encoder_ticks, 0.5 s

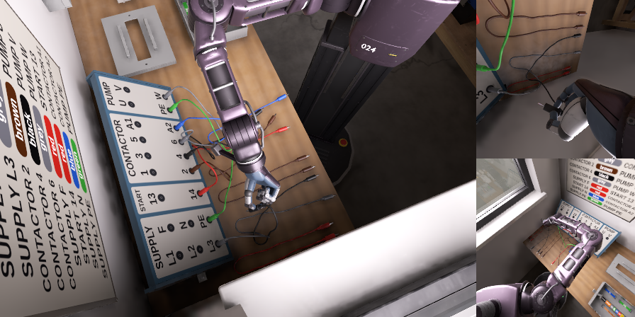R joints 98 55 -111 97 -76 30 53, 594 -175 212, 90 18 -40, -41 66 -63, 1, tips 15 30 91, 15 49 92, 5 38 53, -9 35 47, -18 35 43. Torso joints 745. Base. Camera 750 -201 958, -33 -7 -94, -32 95 4
3160,2677,784,3153,1183,2392,2649,1,15,30,91,15,49,92,5,38,53,-9,35,47,-18,35,43,745,0,0,2048

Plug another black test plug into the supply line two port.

2825,2596,1114,2798,1454,2367,2023,0,19,54,72,22,26,73,5,38,53,-9,35,47,-18,35,42,745,0,0,2048
